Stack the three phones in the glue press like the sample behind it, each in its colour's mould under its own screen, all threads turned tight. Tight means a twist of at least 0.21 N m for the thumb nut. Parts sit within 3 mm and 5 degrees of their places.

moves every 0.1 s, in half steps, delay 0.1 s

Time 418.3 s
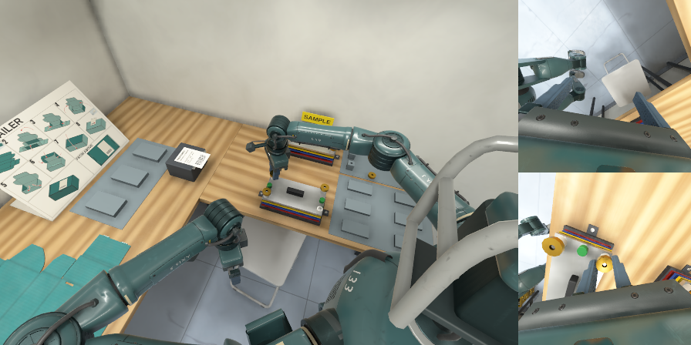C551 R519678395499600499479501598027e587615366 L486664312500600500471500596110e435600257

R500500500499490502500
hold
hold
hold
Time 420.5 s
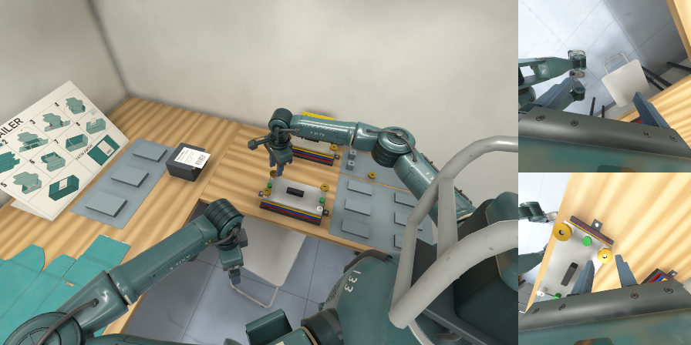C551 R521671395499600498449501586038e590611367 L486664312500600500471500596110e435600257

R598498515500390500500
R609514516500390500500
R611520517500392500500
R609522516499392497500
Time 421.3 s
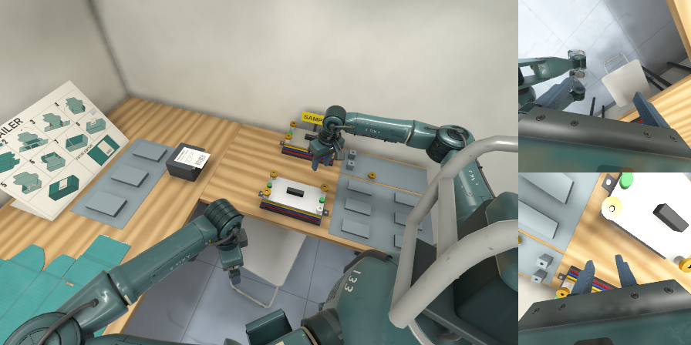C551 R560673400499600499410499457038e630613370 L486664312500600500471500596110e435600257

R610522514499390497500
R609522516499390497500
R609522516498392499500
R609522516498390499500e567504463
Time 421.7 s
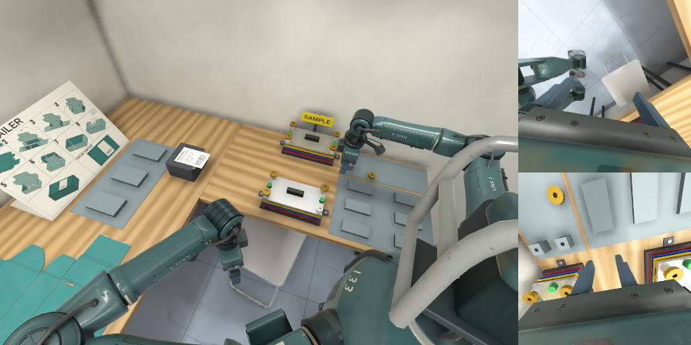C551 R586678404499600499476499403038e648616364 L486664312500600500471500596110e435600257

R610524514498390499500e562502462
R604528513498390499500e555506463
R595534513500390500500e544510467
R567540510500390500500
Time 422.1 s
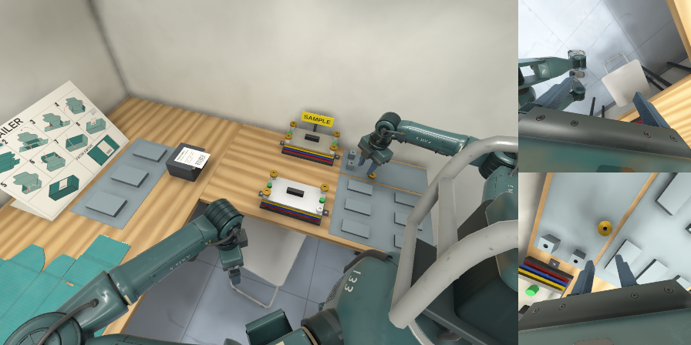C551 R609683406499600499552499415038e662617356 L486664312500600500471500596110e435601257

R536540505502398501500
R512526502501434498500
R504508502501474498500
R499500502
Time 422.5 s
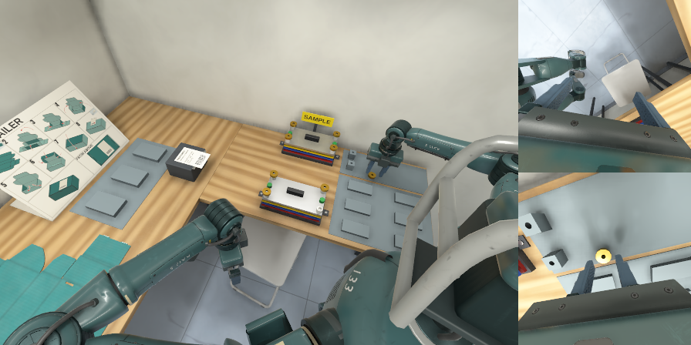C551 R618690408498600499593501463038e666620353 L486664312500600500471500596110e435600257

hold
hold
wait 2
R499512502499498502500
R499524506
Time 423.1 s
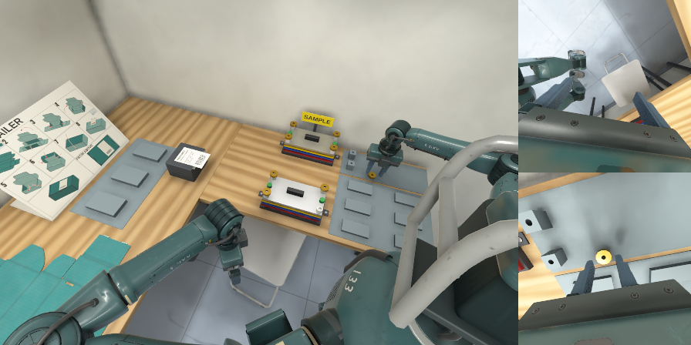C551 R618691408499600500594501467038e666620353 L486664312500600500471500596110e435600257

R500528504
R501524503
hold
R500504500
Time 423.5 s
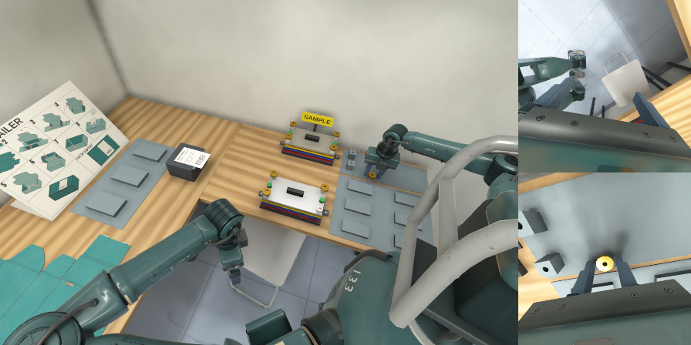C551 R618696409498600499595501468038e665621354 L486664312500600500471500596110e435600257

hold
hold
R500500500500500500485
hold
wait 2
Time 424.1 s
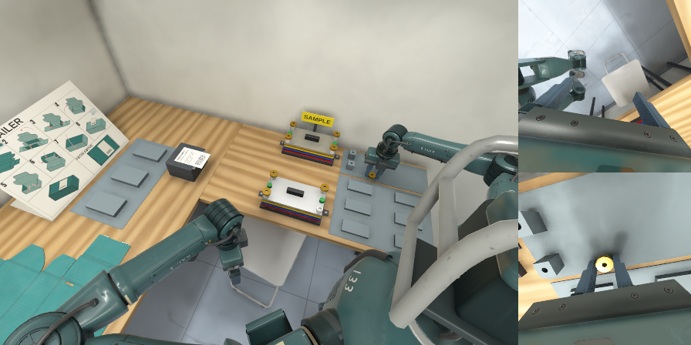C551 R618696409498600500595501468029e665622354 L486664312500600500471500596110e435600257

hold
R500500500500500500493
R500500500500500500504
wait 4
R496474495
R488448489
R463436472
R437442452
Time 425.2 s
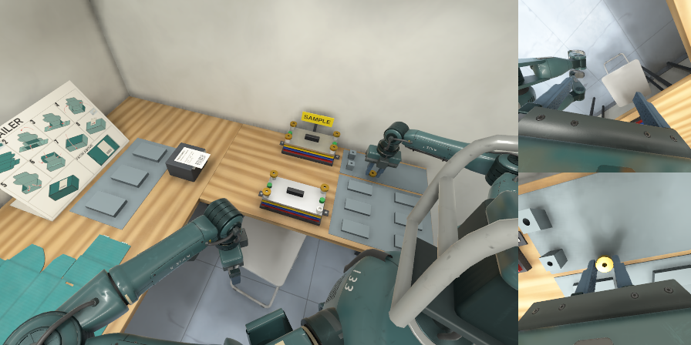C551 R617691408498600500595502468029e666620354 L487664312500600500471500596110e435600257

R421450439
R416458432e481482515 Le500502500
R414462431e474482520
R413462432e465482525
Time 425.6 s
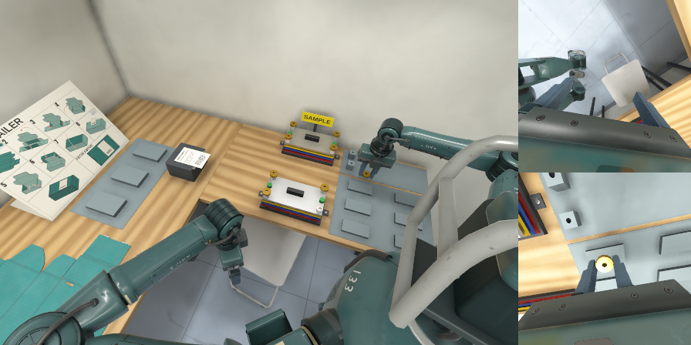C551 R602680396499600499595501468029e664617355 L486664312500600500471500596110e435600257

R413462432
R414462431
R414462431
R413464430
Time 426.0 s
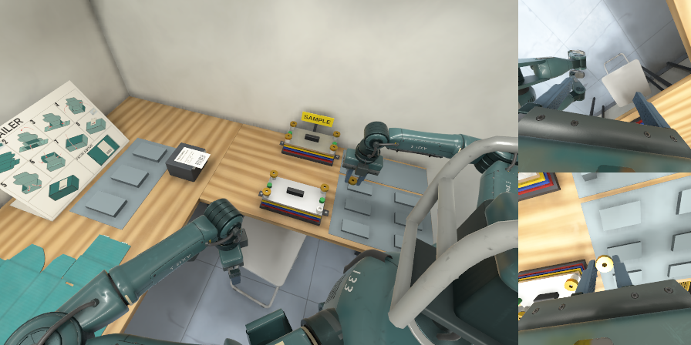C551 R586673383499600499595501468029e655614361 L486664312500600500471500596110e435601257

R413472430
R413482430e420480528
R422500437
R433516447
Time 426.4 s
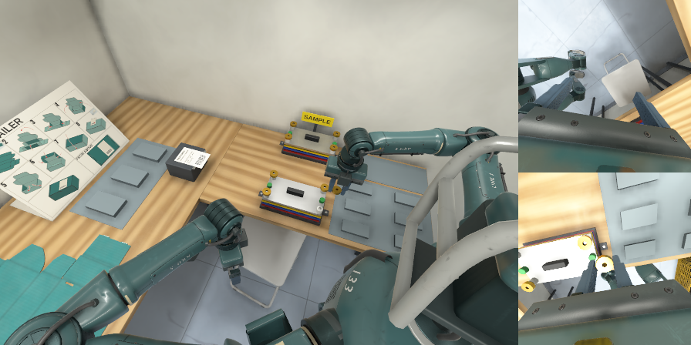C551 R568667369500600498595500468029e640610367 L486664312500600500471500596110e435601257

R457534466
R479540484
R494528495
hold
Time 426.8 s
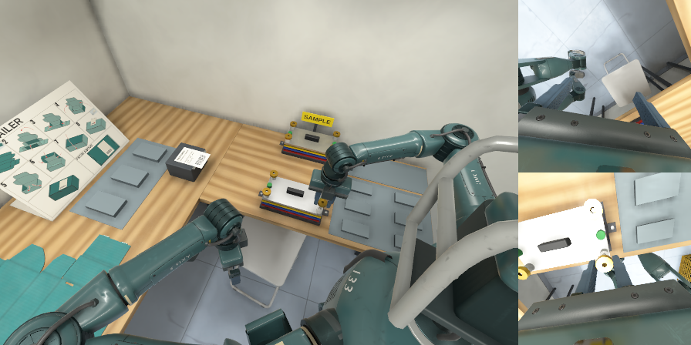C551 R556672359500600498595500468029e629612370 L486664312500600500471500596110e435601257

hold
hold
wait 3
R501502503498500499500
R501504503
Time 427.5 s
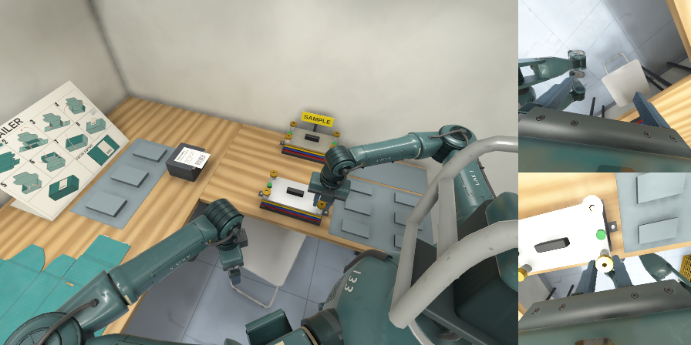C551 R556673359500600498595500468029e629613370 L486664312500600500471500596110e435601257

R502508501
R500510500
R500512500
R498512499
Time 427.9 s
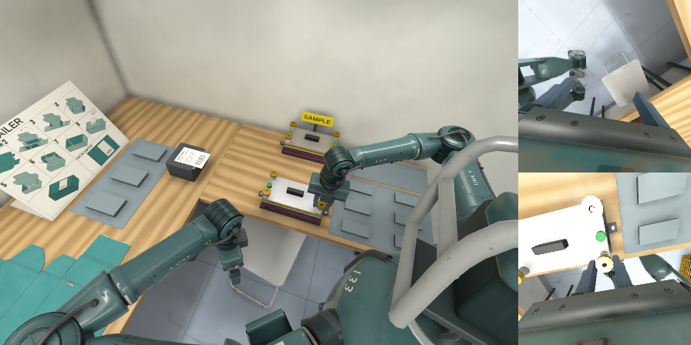C551 R556675360500600497595499468029e629613370 L486664312500600500471500596110e435601257

R500510500
hold
hold
hold
R500502500500544500500
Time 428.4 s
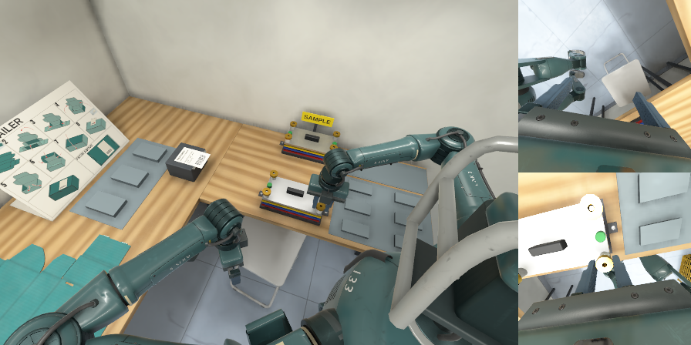C551 R556676359500600497595499468029e629614370 L486664312500600500471500596110e435601257

R500502500500588500500e500496500
R500502500500608500500
R500502500500610500500
R500502500498610499500e500500500
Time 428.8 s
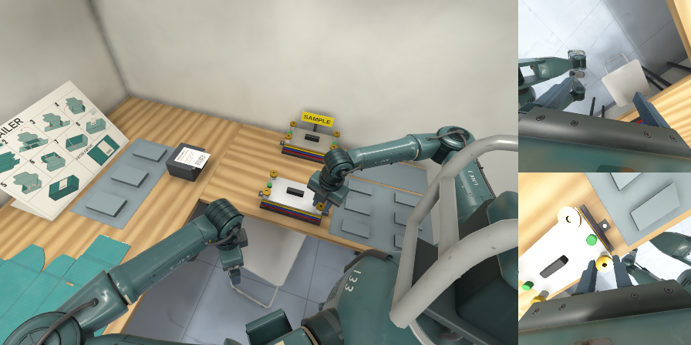C551 R556676359500600497568498427029e629614370 L486664312500600500471500596110e435600257

R500502500498610499500
R500502500501610498500
R500502500499610497500e496494500
R500502500498610499500
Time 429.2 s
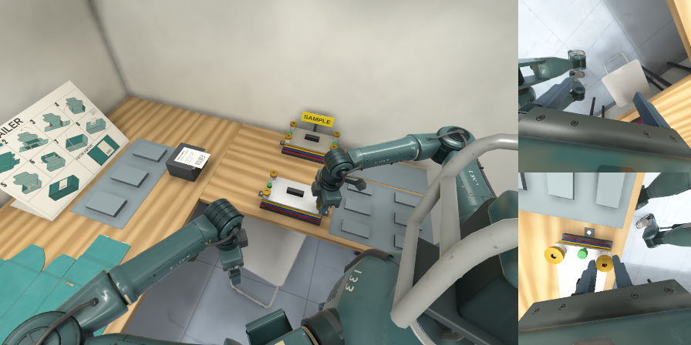C551 R556677359500600497495497400029e629614370 L487664312500600500471500596110e435600257

R500502500500610500500
R500502500500610500500
R500502500501610498500e496494500
R500502500499610497500
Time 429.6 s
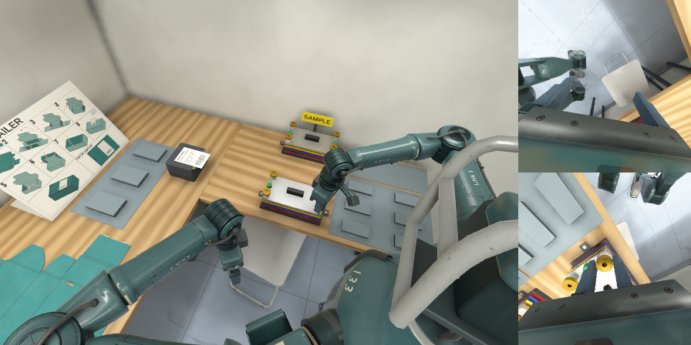C551 R556677360500600497426498433029e629613370 L487664312500600500471500596110e435601257

R500502500498612499500
R500502500500612500500
R500502500501610498500e496492500
R500502500499610497500
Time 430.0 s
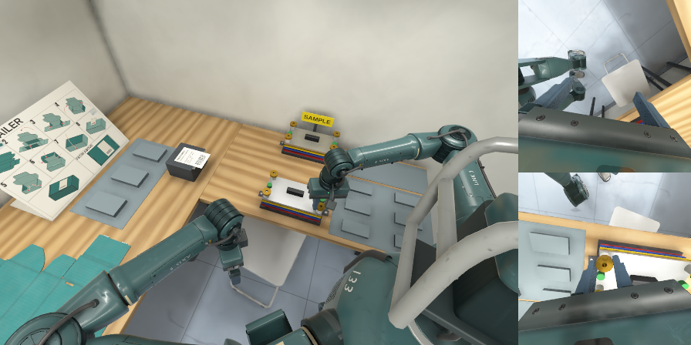C551 R556677360500600497400499497029e629613370 L486664312500600500471500596110e435601257

R500502500499610497500
R500502500501610498500
R500502500501602498500
R500502500498566499500
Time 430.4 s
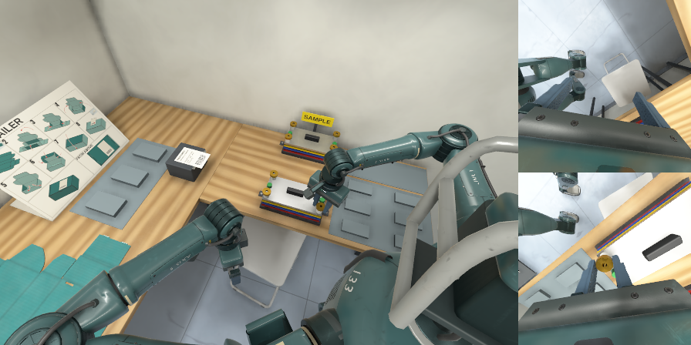C551 R556677360500600497435502576029e629612370 L487664312500600500471500596110e435601257

Re500496500
R500502500500504500500
hold
hold
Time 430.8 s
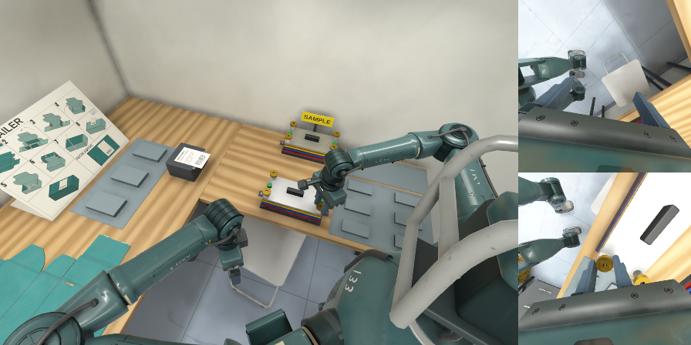C551 R556677359500600497460503592029e629611370 L486664312500600500471500596110e435600257

R500500500
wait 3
R500500500500454500510
R500502500500408500509
R500502500500388500500
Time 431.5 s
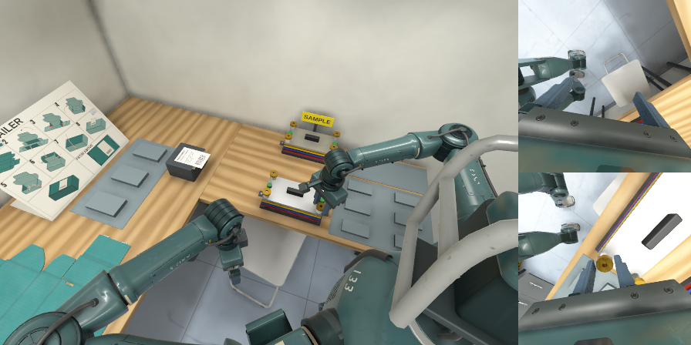C551 R556677359500600497441502581038e629611370 L486664312500600500471500596110e435600257

R500502500500386500500
R500500500499386502500
R500500500499386502500
R500500500500386500500e496496500
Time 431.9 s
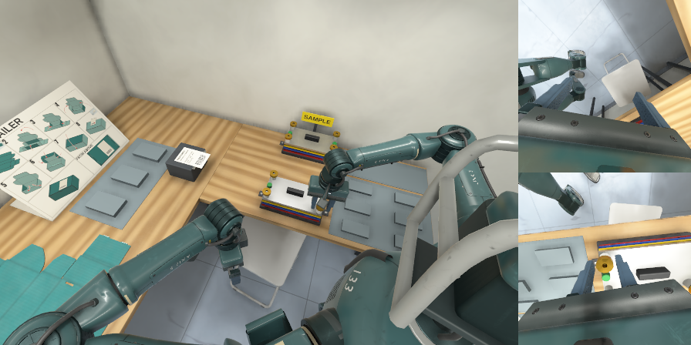C551 R556677359500600497401500512038e629613370 L486664312500600500471500596110e435600257

R498500499500386500500
R497498501499386502500
R500500500499388502500
R502500501501386503500
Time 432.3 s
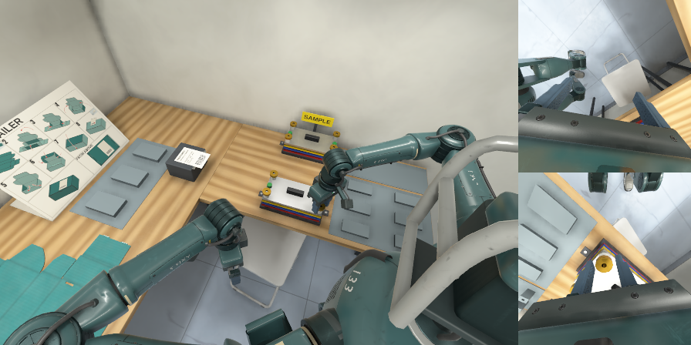C551 R556677359500600496423498436038e629613370 L486664312500600500471500596110e435601257

R500500500501386503500
R500500500500386500500
R500502500500386500500e496494500
R500500500499386502500
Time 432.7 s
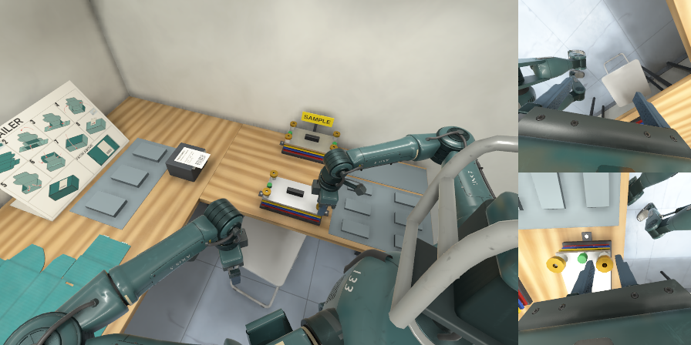C551 R556677359500600497495497400038e629614370 L486664312500600500471500596110e435601257

R500500500499388502500
R500500500499388502500
R500500500500386500500
R500500500500386500500
